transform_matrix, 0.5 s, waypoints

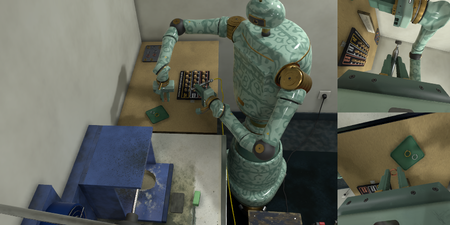R 490 -225 124, 0 -1 -100, 90 -44 0, 20. L 338 -132 217, 15 -99 -1, 0 -1 100, 15. Base. Camera 851 1018 1358, -20 -67 -72, -92 38 -10
right matrix: 0.435 0.900 0.001 0.490 0.900 -0.435 -0.007 -0.225 -0.006 0.005 -1.000 0.124; gripper: 0.020
left matrix: 0.989 0.000 0.148 0.338 0.148 -0.007 -0.989 -0.132 0.001 1.000 -0.007 0.217; gripper: 0.015
base: 0.000 0.000 0.000

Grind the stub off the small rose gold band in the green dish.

right matrix: 0.887 0.461 0.003 0.509 0.461 -0.887 -0.008 -0.253 -0.001 0.009 -1.000 0.086; gripper: 0.000
left matrix: 0.989 0.003 0.148 0.338 0.148 -0.005 -0.989 -0.132 -0.002 1.000 -0.006 0.218; gripper: 0.000
